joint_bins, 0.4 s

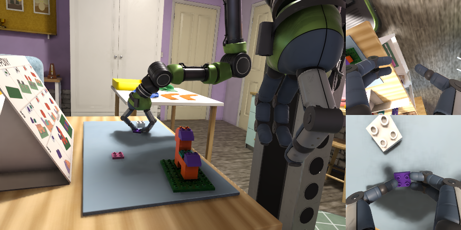R joints -6 -18 107 -27 -56 -135, 418 -228 11, 0 0 -100, -87 50 0, 21, tips 0 -19 128, 12 20 130, -12 20 130. L joints 33 -3 123 -19 -84 -153, 416 470 191, 1 1 -100, 43 90 1, 43, tips 0 31 129, 12 -30 131, -12 -30 130. Torso joints 652. Base. Camera 617 661 278, -35 -91 -21, -94 34 7

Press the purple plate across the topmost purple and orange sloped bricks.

128 128 129 128 127 127 13 128 129 127 128 127 128 128 127 128 128 128 128 128 128 128 87 128 128 128 128 128 128 128 128 128 128 128 128 128
